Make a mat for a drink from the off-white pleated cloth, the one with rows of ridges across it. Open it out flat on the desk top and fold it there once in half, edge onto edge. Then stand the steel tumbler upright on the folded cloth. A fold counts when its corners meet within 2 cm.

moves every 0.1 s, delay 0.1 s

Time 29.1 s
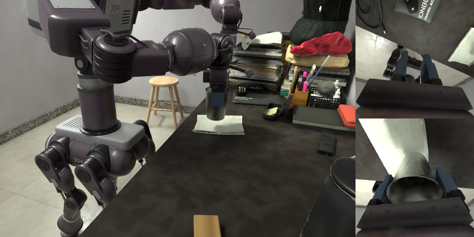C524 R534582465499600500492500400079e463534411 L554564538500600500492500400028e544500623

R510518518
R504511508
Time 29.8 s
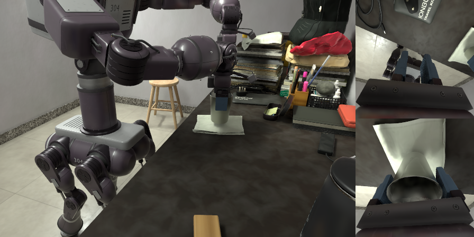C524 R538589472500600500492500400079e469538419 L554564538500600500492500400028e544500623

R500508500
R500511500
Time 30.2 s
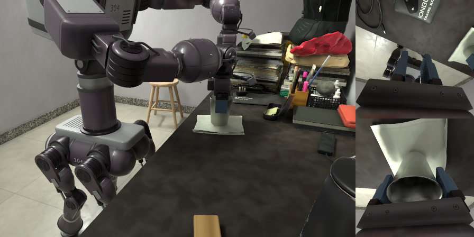C524 R538592472500600500492500400079e469540419 L554564538500600500492500400028e544500623

hold
hold
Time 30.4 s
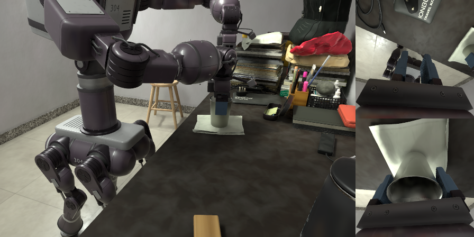C524 R538593472500600500492500400079e469540419 L554564538500600500492500400028e544499623

hold
R500502500500501501515
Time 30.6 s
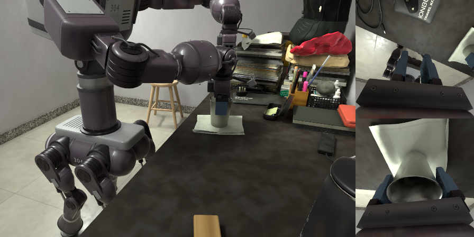C524 R538593472500600500492500400079e469540419 L554564538500600500492500400028e544500623

hold
R500502499500500500500
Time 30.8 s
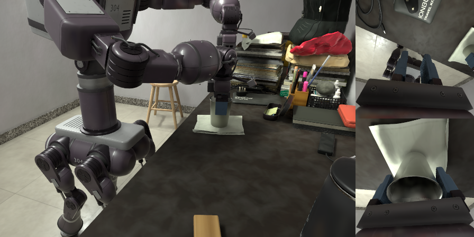C524 R538592472500600500492500400079e469540420 L554564538500600500492500400028e544500623

R500501499
R500493499
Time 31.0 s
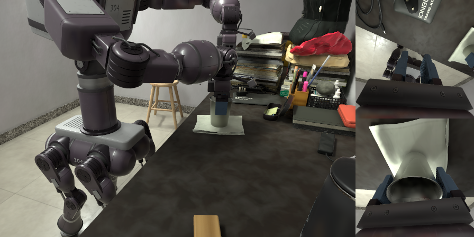C524 R538593472499600500491500400086e469540420 L554564538500600500492500400028e544500623

R500483500
R499475500
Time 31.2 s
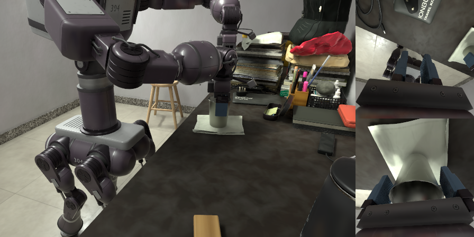C524 R538592472499600500492500400094e469540419 L554564538500600500492500400028e545500623

R497470500
R486467497
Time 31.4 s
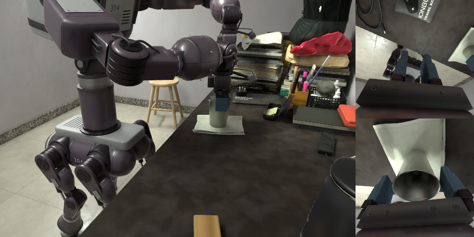C524 R538585472500600500492500400094e469536418 L554564538500600500492500400028e544500623

R473468494
R463474491
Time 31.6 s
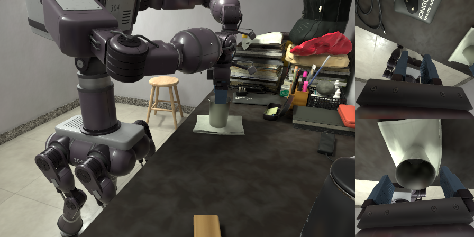C524 R536580472500600500491500400094e468535416 L554564538500600500492500400028e544500623

R460480490e475488476
R466487492
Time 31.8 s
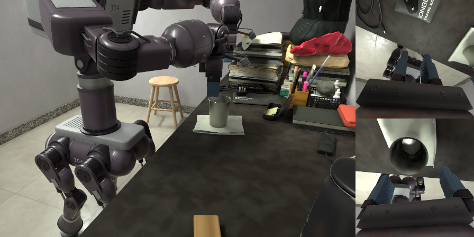C524 R528574470500600500491500400094e464532411 L554564538500600500492500400028e544500623

R476491494
R487496497
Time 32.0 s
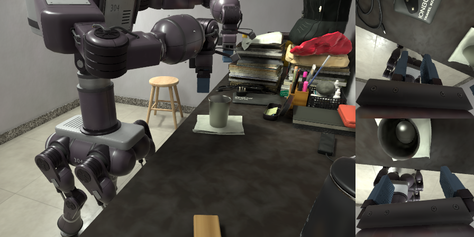C524 R521570468500600500491500400094e459530406 L554564538500600500492500400028e544499623

hold
hold
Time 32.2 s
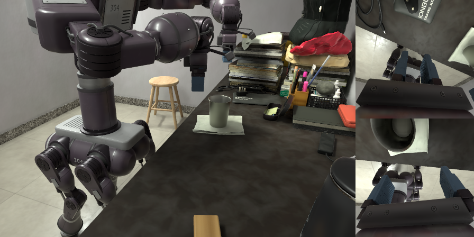C524 R517569467500600500491500400094e456529405 L554564538500600500492500400028e544500623

hold
R500500500
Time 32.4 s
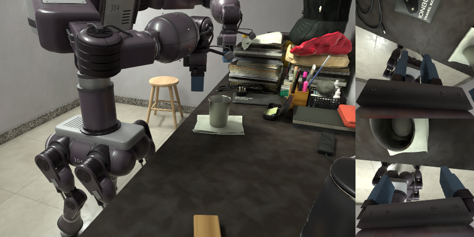C524 R517569467500600500491500400094e456529405 L554564538500600500492500400028e544500623

hold
hold
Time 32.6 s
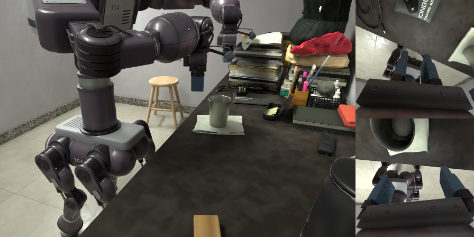C524 R517569467500600500491500400094e456529405 L554564538500600500492500400028e544500623

hold
hold
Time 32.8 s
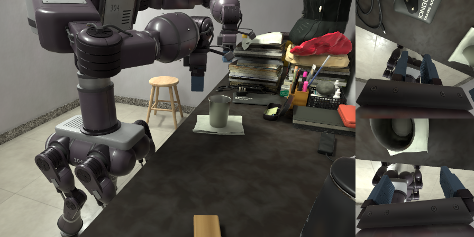C524 R517569467500600500491500400094e456529405 L554564538500600500492500400028e544500623

hold
hold
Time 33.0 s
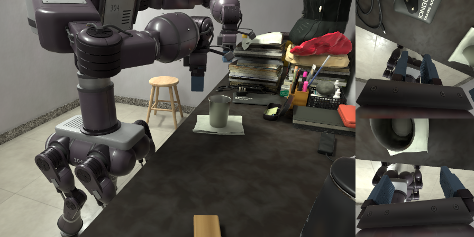C524 R517569467500600500491500400094e456529405 L554564538500600500492500400028e544500623

done
